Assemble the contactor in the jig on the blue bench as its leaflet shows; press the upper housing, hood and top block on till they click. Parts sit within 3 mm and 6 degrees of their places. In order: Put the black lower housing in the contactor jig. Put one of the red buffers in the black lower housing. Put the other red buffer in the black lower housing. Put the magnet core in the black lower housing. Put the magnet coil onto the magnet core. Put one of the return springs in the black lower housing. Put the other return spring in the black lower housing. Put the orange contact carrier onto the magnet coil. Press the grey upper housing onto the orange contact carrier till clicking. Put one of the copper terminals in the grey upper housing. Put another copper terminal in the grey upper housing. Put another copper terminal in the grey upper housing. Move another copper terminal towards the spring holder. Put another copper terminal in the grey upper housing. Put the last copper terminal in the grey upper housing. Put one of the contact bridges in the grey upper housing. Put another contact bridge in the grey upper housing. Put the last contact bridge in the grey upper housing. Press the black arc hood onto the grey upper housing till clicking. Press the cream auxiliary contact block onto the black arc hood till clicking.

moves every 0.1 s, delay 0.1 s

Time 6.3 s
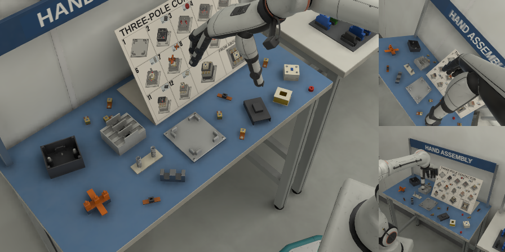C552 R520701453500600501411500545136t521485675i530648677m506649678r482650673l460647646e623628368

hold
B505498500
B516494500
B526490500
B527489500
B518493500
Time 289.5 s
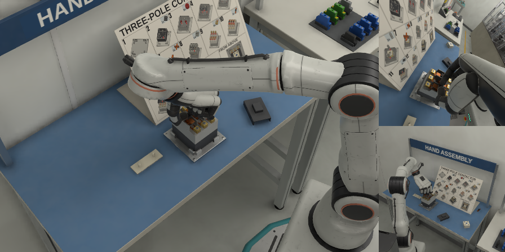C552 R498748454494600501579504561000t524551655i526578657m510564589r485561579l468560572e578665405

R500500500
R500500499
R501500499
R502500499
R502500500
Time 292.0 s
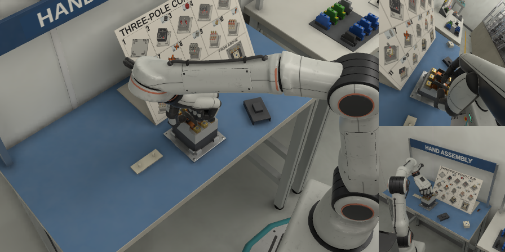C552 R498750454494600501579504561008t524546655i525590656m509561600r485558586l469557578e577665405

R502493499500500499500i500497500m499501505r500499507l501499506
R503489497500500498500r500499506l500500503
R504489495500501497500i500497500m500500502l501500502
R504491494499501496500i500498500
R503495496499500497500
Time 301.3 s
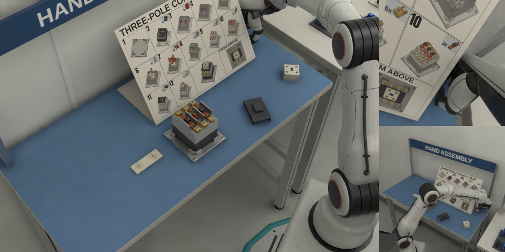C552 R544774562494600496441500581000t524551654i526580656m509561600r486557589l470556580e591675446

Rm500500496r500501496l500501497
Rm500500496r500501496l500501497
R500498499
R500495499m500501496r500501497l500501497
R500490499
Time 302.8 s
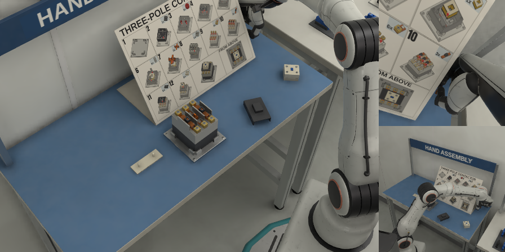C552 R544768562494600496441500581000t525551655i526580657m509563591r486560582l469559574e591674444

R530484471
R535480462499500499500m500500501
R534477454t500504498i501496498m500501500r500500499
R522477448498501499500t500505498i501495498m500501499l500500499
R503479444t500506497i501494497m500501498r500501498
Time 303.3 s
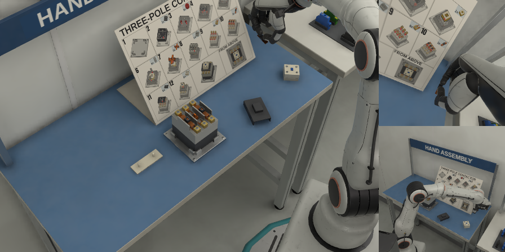C552 R561758543494600497442499581000t525551655i526580657m509563592r486560582l469559574e598664419

R482482444t500507497
R467485448498500499500i501493497l501501499
R460488452m500500499
R457489453498500499500t501508497
R457488453r499500499
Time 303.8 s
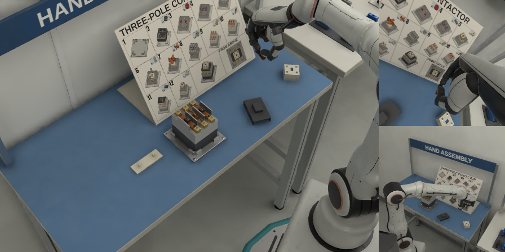C552 R550751517495600497443500582000t525551655i526580657m509564590r486561580l469560573e600662398

R456488452498501500500
R458489455
R460490458
R467491465499500501500
R477493476
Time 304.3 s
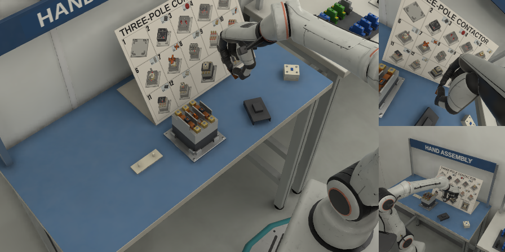C552 R528745493496600496445501583000t525551655i526580657m509564589r485561580l469560572e609663386

R487496486
hold
R499500499
Rt500505497i501494497
Rt500503498i501496498
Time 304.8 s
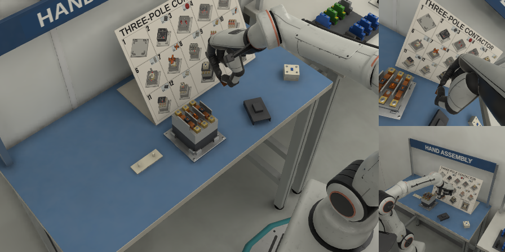C552 R521743486495600496445501583000t525552655i526580657m509564589r485561580l469560572e612664385

Rm500500502r500500501l500499501
Rm500499502r500500502l501499502
R500500501m500499503r500499502
hold
hold
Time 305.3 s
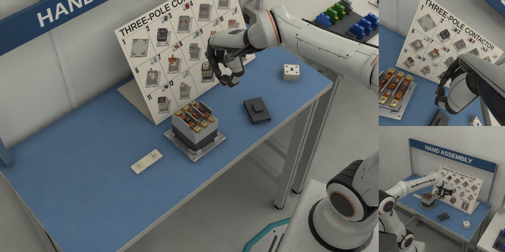C552 R521743486495600495445501583000t525551655i526580657m509563591r486560581l469559574e611663385

hold
R503508501498498503500
R505518502496497506500
R508527503494496508500t500504498
R509531504493494510500t500505498i501495497m500500499
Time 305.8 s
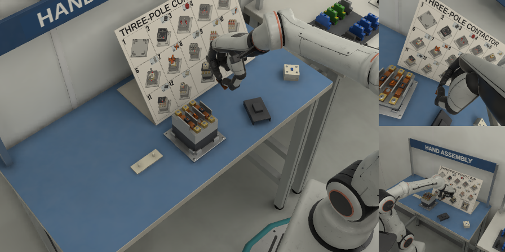C552 R522748486490599491442501581000t525551655i526580657m509563592r486560582l469559574e610663385

R509534505493494511500m500501498r500501498l500500499
R509535506492494512500t500506497i501494496
R510536505492494512500t501508496i501493496m500501498
R507530504494496509500r500501499l500501499
R504523502497498505500
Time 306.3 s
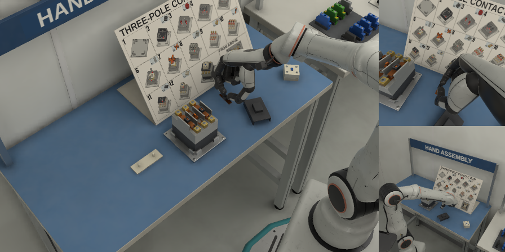C552 R526767488473593475432500573000t525551655i526580657m509564590r486561580l469559573e601662396

R502517500
R501514500499500501500
R501508499
Rt500506498i501495498m500500499r500500499
Rt500506497i501494497
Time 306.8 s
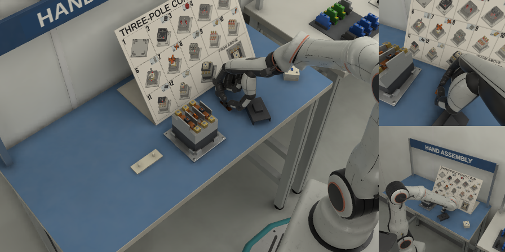C552 R527774489470591472431500572000t525551655i526580657m509564589r486561580l468560572e599662404

Rt500507497i501493497
Rt500506497i501494497
Rt500502499i500498499
Rt500499500i500501500
hold
Rt500498500i500503500
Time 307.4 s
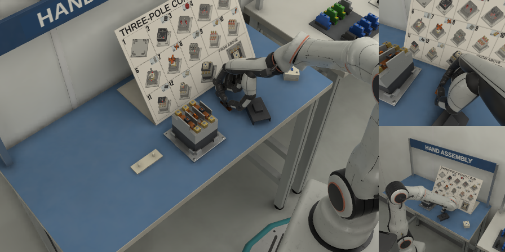C552 R527774488470591472431500573000t525551655i526580656m509564589r486561579l468560572e599662403

Rt500497500i500503500
Rt500494500i499506500m500499502r500499502l500499501
Rt500496500m500499508r500498506l501497504
Rt500498500m500497511r500498505l502496506
Rm500498511r500498509l501499506
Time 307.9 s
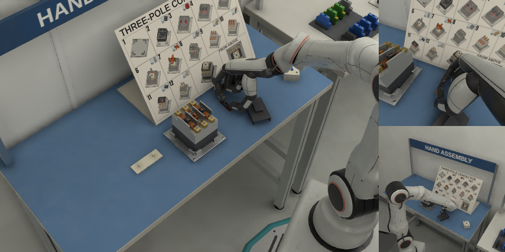C552 R527774488470591472431500573008t524545655i525587657m509563593r486559583l469557575e599662403

R500499500m500500504l501499504
R500492501501499498500m500500503r500499507
R501484502503496497500m500500503r500500503l500500502
R504481504509489493500m500500503r500500503l500500502
R507485507514483488500m500500503l501500502
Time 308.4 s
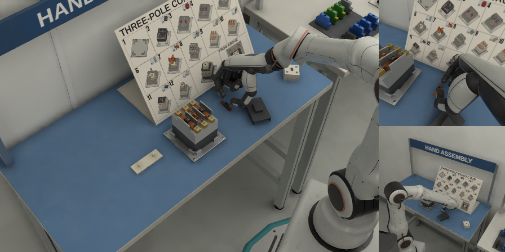C552 R528769490477594476426499567008t524545655i525588657m509561603r486558592l469556581e599662401

R507489507513484489500m499501503l501500502
R505493505509489493500l501500502
R503496502505494496500l500500502
hold
hold
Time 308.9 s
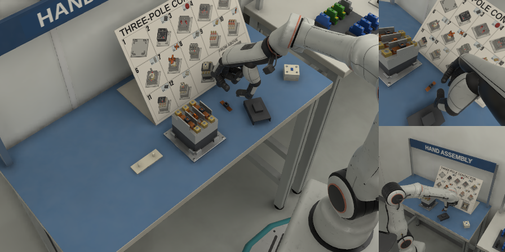C552 R531766493493599489415500552008t524546655i525588657m508561605r486558594l470556584e600662399

R499497500501495500500
R497493499501488499500
R495493499502479499500
R493494498503472499500
R492495498503469499500
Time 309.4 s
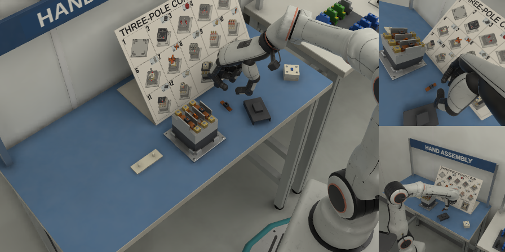C552 R529764492497600491405500531008t524546655i525588657m508562605r486558594l469556584e599662402

R492496497503468500500
R492498497503468500500
R492498497503468501500
R493500497503468501500
R494503497502471501500
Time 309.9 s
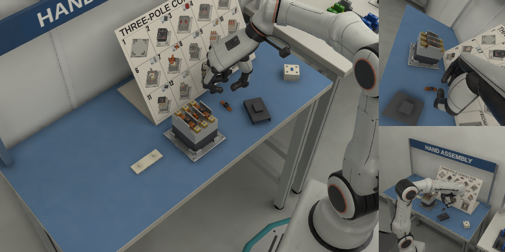C552 R525762491501600499404500472008t524546655i525588657m508562605r486558594l469556584e593663416

R495508498501479501500
R497512499500489500500
R500508499499495500500
R500502499
hold
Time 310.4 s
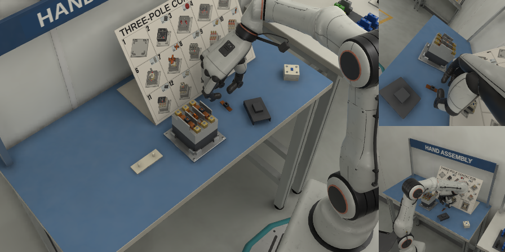C552 R524766491500600501416500446008t524546655i525588657m508562605r486558594l469556584e589666424

hold
R503505495
R505510492
R505512493
R503512496
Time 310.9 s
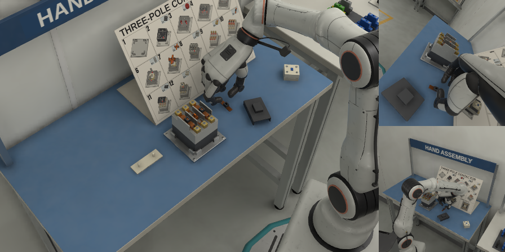C552 R525769489500600500415500447008t524546655i525588657m508562605r486558594l469556584e589666424

R501513498
R500511499
R501506499
R501501500
hold
